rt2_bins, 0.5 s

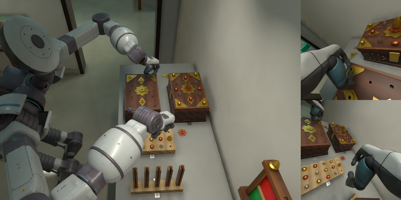R 699 -215 241, 0 0 -100, 78 63 0, 13, tips 24 34 133, 26 82 135, 9 54 93. L 689 290 138, -1 0 -100, -68 -73 0, 6, tips 24 -38 134, 27 -74 135, 9 -55 79. Base. Camera 587 -807 1130, 6 66 -74, 100 -6 2

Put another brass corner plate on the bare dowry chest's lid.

0 128 128 128 128 128 128 226 128 128 128 128 128 128 128 128 128 130 130 137 128 128 130 238 127 140 133 126 118 133 128 128 128 128 128 128
